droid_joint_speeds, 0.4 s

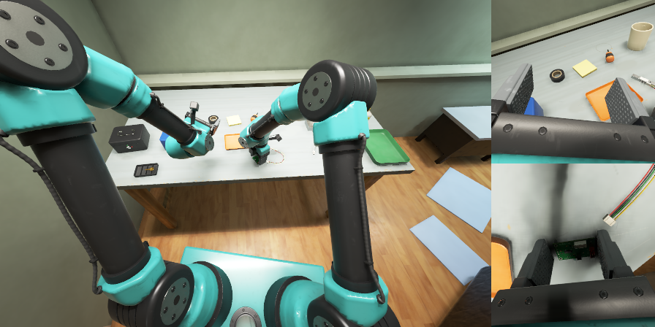R joints -26 55 105 -33 34 -76, 590 18 15, -1 0 -100, -74 -67 1, 58. L joints -4 25 137 0 -61 140, 594 246 229, 98 -13 -15, -18 -93 -33, 94. Camera 43 10 692, 59 8 -80, 13 -99 0

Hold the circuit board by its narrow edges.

[0.00, 0.04, -0.07, 0.02, 0.02, -0.02, 0.38, 0.00, 0.00, 0.00, 0.00, 0.00, 0.00, 0.00]
